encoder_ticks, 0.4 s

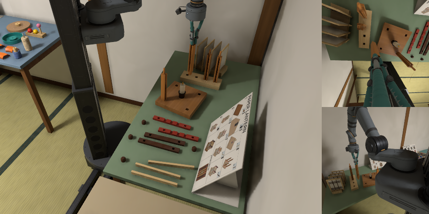R joints -11 30 30 120 -8 34 -42, 521 -74 306, 1 1 -100, 23 -97 0, 8. Torso joints 917. Base. Camera 46 -1245 999, 18 70 -69, 97 -24 0
1927,2385,2391,3411,1960,2440,1573,8,917,0,0,2048

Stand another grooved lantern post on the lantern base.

2015,2467,2396,3350,1933,2509,1758,0,917,0,0,2048
